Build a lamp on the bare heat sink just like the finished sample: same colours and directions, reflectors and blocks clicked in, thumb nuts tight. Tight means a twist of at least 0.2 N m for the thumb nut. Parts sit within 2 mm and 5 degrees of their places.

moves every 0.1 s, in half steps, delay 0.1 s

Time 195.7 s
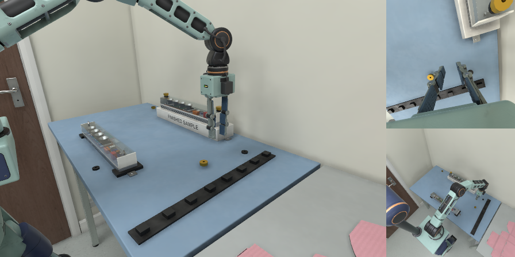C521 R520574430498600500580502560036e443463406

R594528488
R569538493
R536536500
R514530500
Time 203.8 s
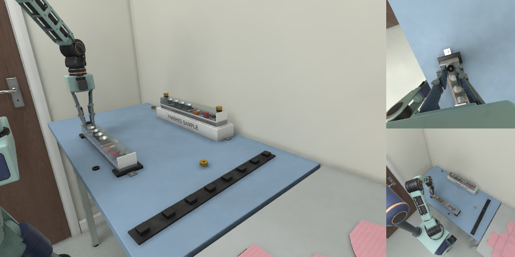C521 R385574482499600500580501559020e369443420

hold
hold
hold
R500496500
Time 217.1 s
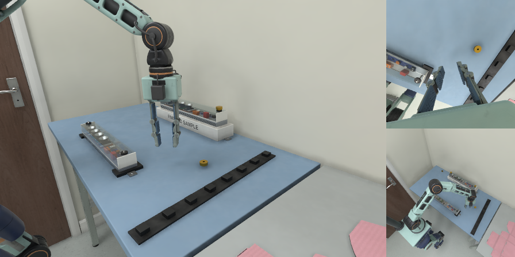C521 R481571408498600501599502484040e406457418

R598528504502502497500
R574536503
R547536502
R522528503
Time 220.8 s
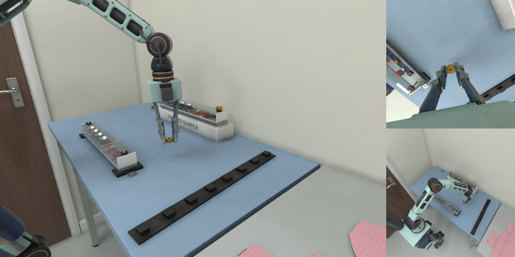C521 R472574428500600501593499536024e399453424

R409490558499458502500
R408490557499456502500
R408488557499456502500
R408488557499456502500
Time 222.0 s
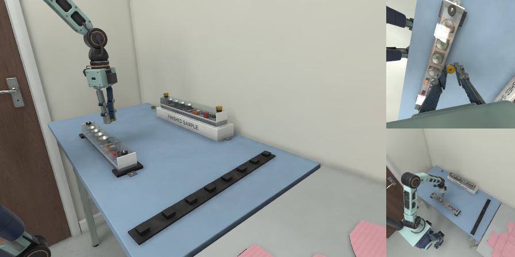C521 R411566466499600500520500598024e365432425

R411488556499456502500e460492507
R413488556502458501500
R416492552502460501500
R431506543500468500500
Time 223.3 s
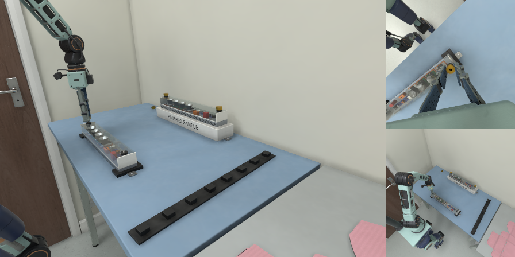C521 R385571482499600500476500597024e357434431

hold
R500504500
R500508500
R500510500
R500508500
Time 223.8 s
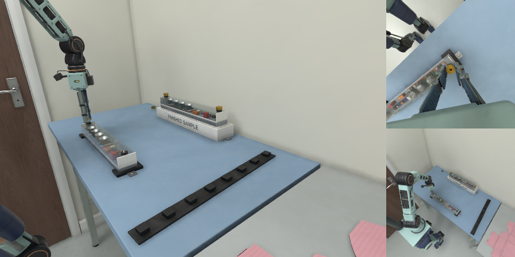C521 R385572482499600500476500597024e357434432

R501506498
R500504500
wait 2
R500504500498526499500
R500502500500556500500
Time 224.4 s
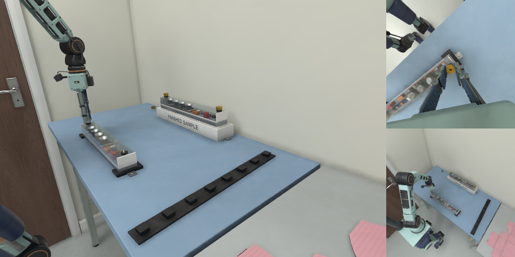C521 R385572482499600500476500597024e358434432

R500502500500584500500e471504515
R502502501498602499500
R502502501498612499500
R502502501500614500500
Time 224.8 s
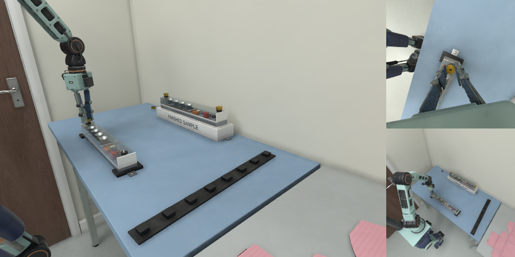C521 R385572482499600500544501590024e351435435

R502502501500612500500e466508519
R502502501500614500500
R502502501498612499500
R503502499498610499500e464514519
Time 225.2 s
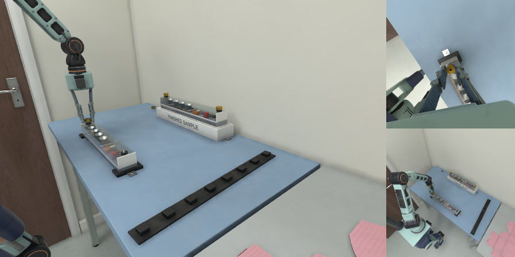C521 R385572483499600500597501526024e344437439

R503502499500612500500
R503502499500612500500e462518521
R501502498500612500500
R501502498500610500500
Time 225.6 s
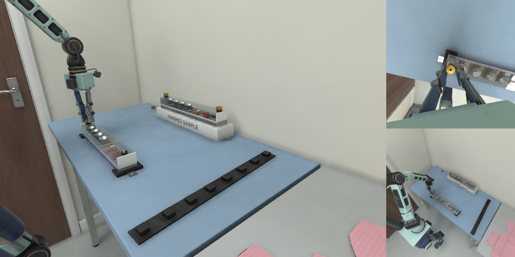C521 R385572483499600500588501453024e338440442

R501502498500612500500e461522522
R501502498500612500500
R501502498500612500500
R499502497500614500500e461530520
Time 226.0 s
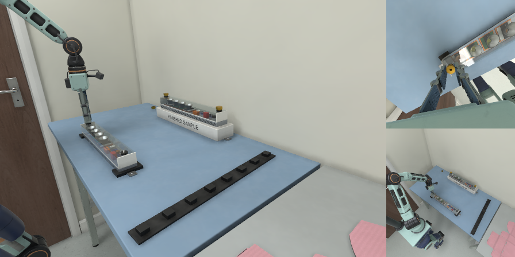C521 R386572483500600500524500403024e330444446

R499502497500612500500
R499502497500612500500
R499502497498610499500e462534521
R498502499498614499500
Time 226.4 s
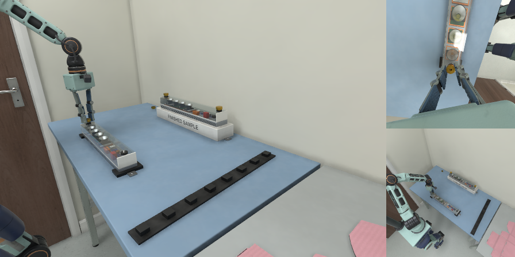C521 R386572482500600501443500418024e322450450

R498502499500612500500e465538517
R498502499500612500500
R498502499498612499500
R498502499500608500500e473536516
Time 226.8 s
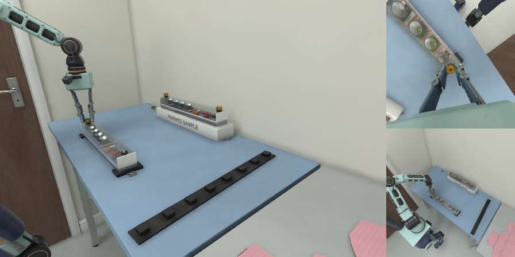C521 R385572482500600501401500489024e315458454

R500502500500590500500
R500502500498568499500
R500502500500536500500
hold
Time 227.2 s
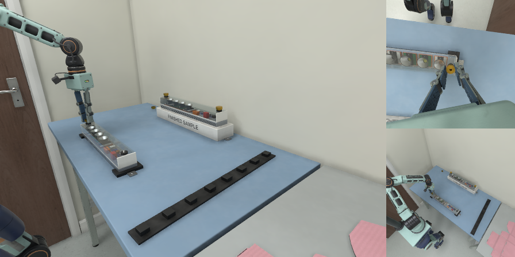C521 R385572482500600500416500555024e310464456

hold
R500502500500500500510
R500502500500500500509
hold
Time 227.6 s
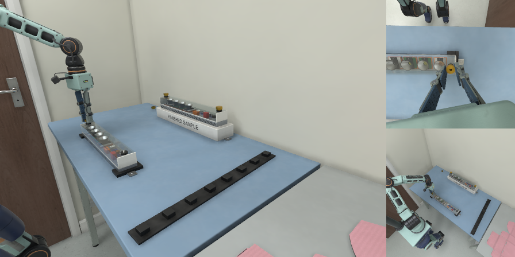C521 R385572482500600501419500559027e310464457

hold
R500498500500494500500
R500498500500474500500
R500500500500448500500e509488497
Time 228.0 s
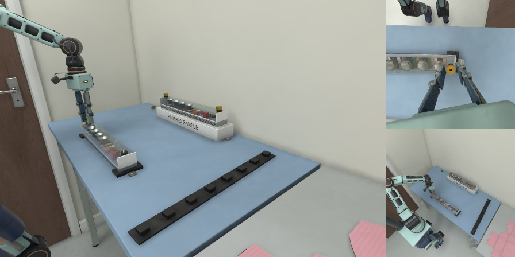C521 R385572482500600500417500555033e310463456

R502500501500418500500
R502500501500398500500
R503500499500390500500e523468487
R501500498500388500500
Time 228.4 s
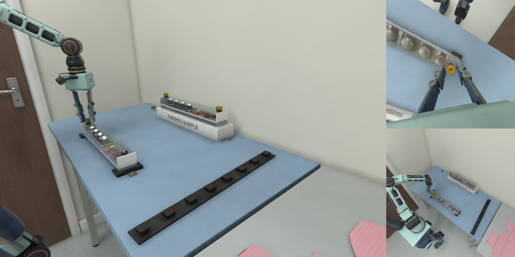C521 R386572483500600501400500494033e315457454

R500500500498390499500
R500498500500388500500e529468481
R500498500500388500500
R500500500500388500500
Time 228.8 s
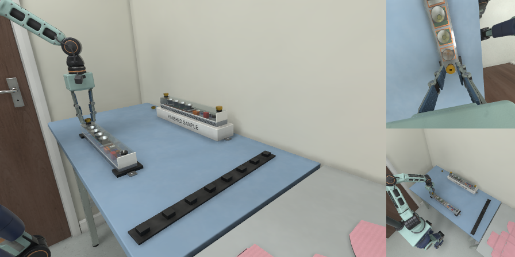C521 R386572482500600500431500428033e320452451

R502500501500388500500e537470484
R502500501500390500500
R499500502500390500500
R499500502500388500500e535478483
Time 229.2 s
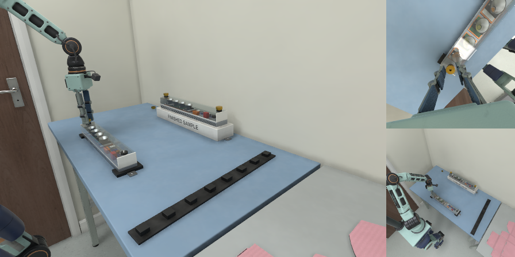C521 R386572482500600500508500400033e328445447

R500498500500388500500
R499500502500390500500
R500500500500388500500e535484483
R500500500500388500500
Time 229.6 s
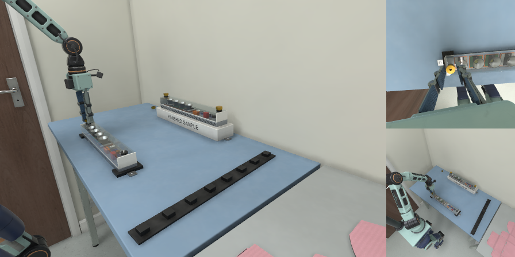C521 R385573483500600501581500441033e337440443

R499500502500390500500
R500500500500390500500
R500498500500390500500e529492485
R498498499498390499500
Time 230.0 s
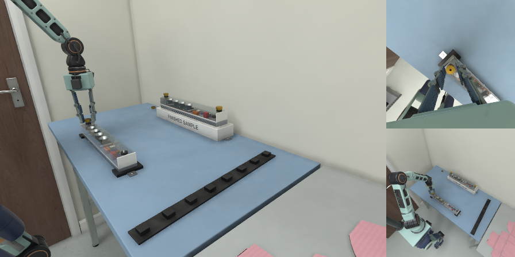C521 R385573483499600500595501533033e346437438

R497500501498388499500
R500500500500388500500
R501500498500390500500
R499500497500392500500e528496487
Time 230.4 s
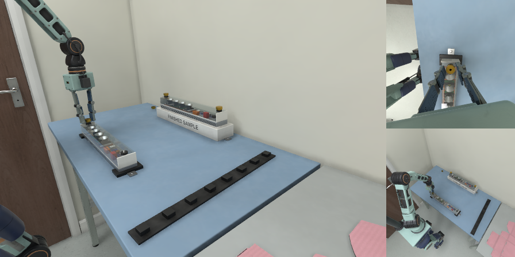C521 R385573483499600500548501588033e351435435

R500500500499408502500
R500500500499432502482
R500500500500464500500
hold
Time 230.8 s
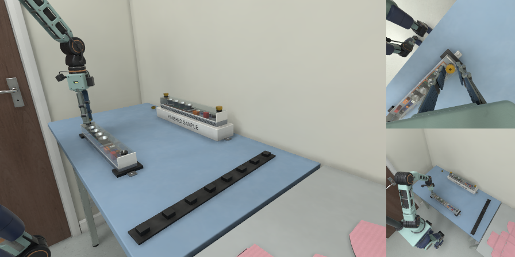C521 R385572482499600499482501598033e357435433

R498500499500498500500
hold
hold
R498500499500506500500
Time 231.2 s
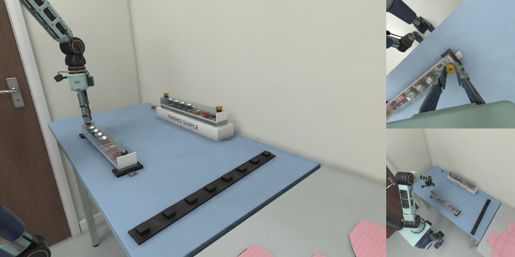C521 R385572482499600499476500597024e357435433

R500500500500526500500
R500500500500552500500
R500500500500582500500e475502512
R499500502500604500500
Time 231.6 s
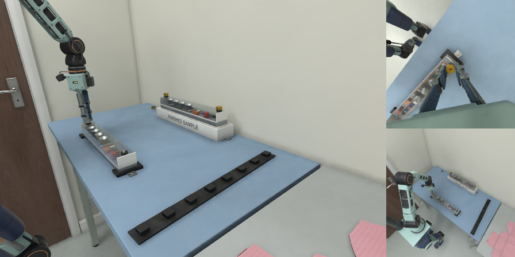C521 R385572482499600499496501600024e356435433

R499500502500610500500
R499500502500610500500e466506516
R499500502500610500500
R501500503501612498500
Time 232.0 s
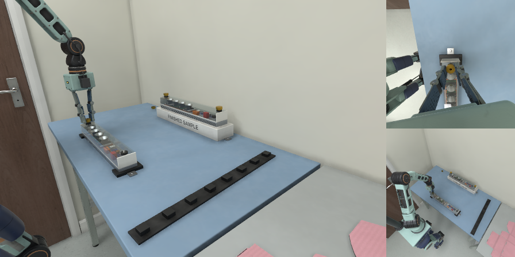C521 R385573482499600500570501571024e349436437

R501500503501610498500e465512517
R501500503500612500500
R501500503501612498500
R502500501501612498500e461518520
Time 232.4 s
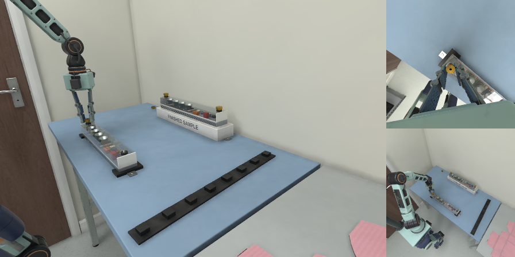C521 R385572482499600500600501495024e342438440

R502500501500612500500
R502500501500614500500
R502500501500612500500
R503500499498610499500e460526521
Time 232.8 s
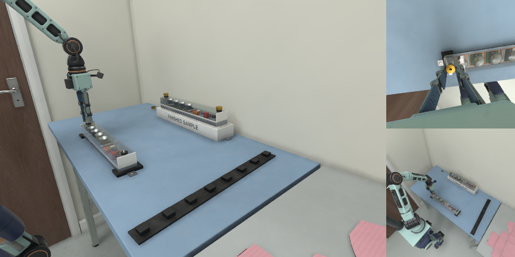C521 R385572482499600500552501415024e332443445

R503500499498610499500
R501500498500612500500
R501500498498614499500e458532520
R501500498498612499500
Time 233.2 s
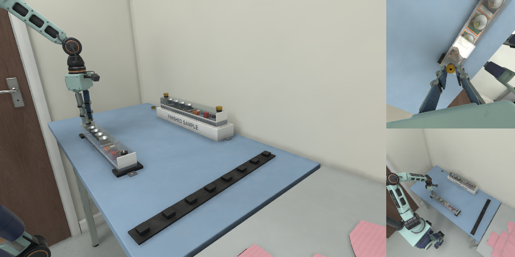C521 R385572483499600501471501404024e324449449

R501500498498612499500
R499500497498612499500e462536521
R499500497498614499500
R499500497498610499500e469538518
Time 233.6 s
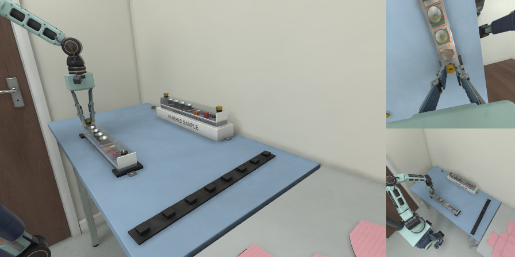C521 R385572483500600501409500459024e316456453

R499500497500610500500
R499500497500608500500e474538514
R499500497497590501500
R498500499499566502500
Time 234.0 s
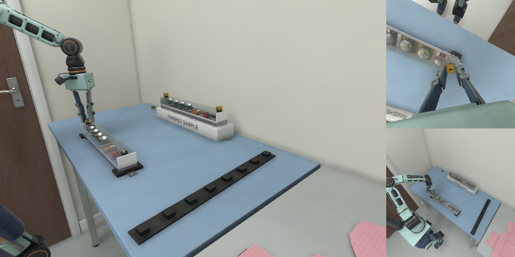C521 R385572483500600501408500539024e311463456

R498500499500536500500
hold
R498500499500502500500
hold
